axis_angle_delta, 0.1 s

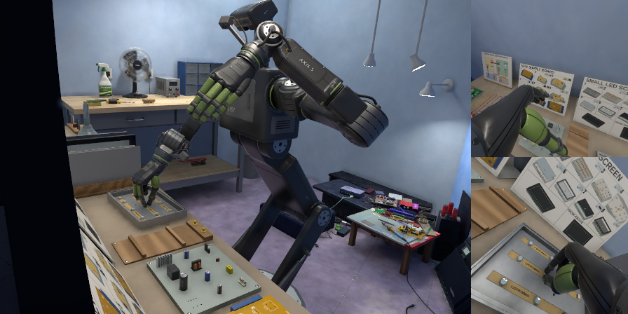R 445 -5 24, 2 1 -100, 100 8 2, 0, tips 14 38 124, 16 53 125, 6 43 70, -9 40 62, -21 39 57. L 435 329 388, 36 -42 -83, -76 -65 1, 96, tips 15 12 123, 21 -106 124, 4 -106 125, -13 -107 122, -28 -104 102. Base. Camera 830 1024 513, -55 -78 -29, -82 56 5

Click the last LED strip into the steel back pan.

right position: -0.2 -0.1 -1.3; rotation: -0.57 0.82 -0.08 0.8; gripper: 0.0; thumb: 0.2 0.6 -0.1; index: 0.1 -0.6 -0.2; middle: 0.0 0.0 -0.4; ring: -0.1 0.1 -0.3; little: 0.0 0.1 -0.2
left position: 0.0 0.0 0.0
base: 0.0 0.0 0.0
